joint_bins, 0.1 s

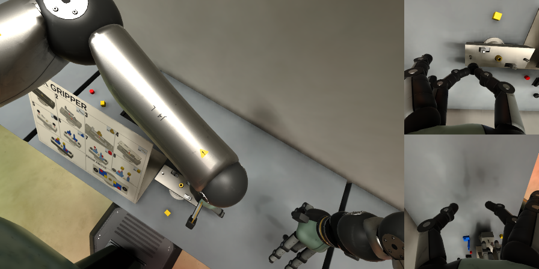R joints 114 77 -123 119 -79 0 -49, 404 -416 1006, 0 0 -100, -100 1 0, 52, tips 0 -35 145, 23 103 129, 0 34 147, -23 103 129. L joints 99 -16 -107 95 -70 6 109, 354 -156 978, 2 0 -100, 3 100 0, 7, tips 0 14 144, 23 -78 144, 0 -10 145, -23 -79 144. Torso joints 829. Base. Camera 274 -121 1582, 37 10 -93, 51 -85 11

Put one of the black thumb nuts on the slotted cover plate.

128 128 128 128 128 128 128 105 128 128 128 128 128 128 128 128 128 128 128 128 128 127 128 128 128 128 129 0 128 128 128 128 128 128 128 128 128 128 128 128 128 128 128 128
